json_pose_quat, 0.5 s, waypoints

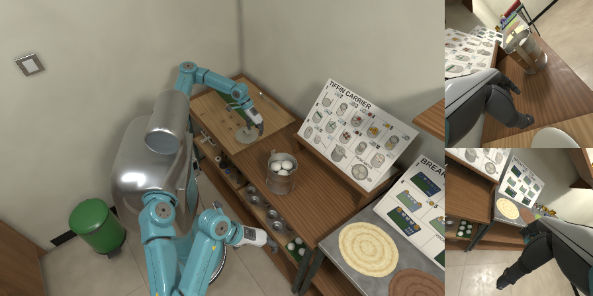R 401 -313 1052, 0 0 -100, 100 0 0, 96, tips 15 -12 123, 21 106 124, 4 106 125. L 429 353 889, 1 0 -100, -76 65 0, 36, tips 15 -12 124, 15 -81 125, 6 -43 74. Base. Camera 389 -669 1947, -9 65 -75, 100 4 -9
{"right": {"position": [0.401, -0.313, 1.052], "rotation": [0.000, 0.708, 0.707, 0.001], "gripper": 0.096, "thumb": [0.015, -0.012, 0.123], "index": [0.021, 0.106, 0.124], "middle": [0.004, 0.106, 0.125]}, "left": {"position": [0.429, 0.353, 0.889], "rotation": [0.003, -0.420, 0.908, 0.000], "gripper": 0.036, "thumb": [0.015, -0.012, 0.124], "index": [0.015, -0.081, 0.125], "middle": [0.006, -0.043, 0.074]}, "base": [0.000, 0.000, 0.000]}

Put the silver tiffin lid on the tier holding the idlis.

{"right": {"position": [0.401, -0.313, 1.051], "rotation": [0.001, 0.708, 0.707, 0.000]}, "left": {"position": [0.382, 0.442, 0.833], "rotation": [0.001, -0.288, 0.958, 0.003], "thumb": [0.014, -0.012, 0.124]}}
